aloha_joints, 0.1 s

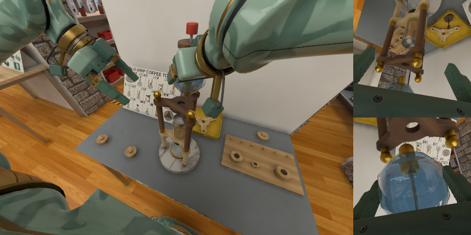R joints 129 12 -91 114 93 -75 97, 439 112 1196, 60 48 -65, -63 78 0, 92. L joints 103 84 -64 127 150 -96 12, 375 266 1166, 23 -54 -81, 91 41 -1, 110. Torso joints 312. Base. Head 22 46. Camera 151 31 1348, 64 26 -72, 37 -93 0
[1.806, 1.460, -1.123, 2.208, 2.624, -1.673, 0.207, 1.00, 2.247, 0.204, -1.583, 1.981, 1.618, -1.316, 1.690, 0.83, 0.312, 0.000, 0.000, 0.000, 0.384, 0.804]

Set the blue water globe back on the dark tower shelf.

[1.807, 1.458, -1.123, 2.207, 2.627, -1.677, 0.208, 1.00, 2.227, 0.154, -1.599, 1.977, 1.557, -1.311, 1.746, 0.71, 0.312, 0.000, 0.000, 0.000, 0.383, 0.804]
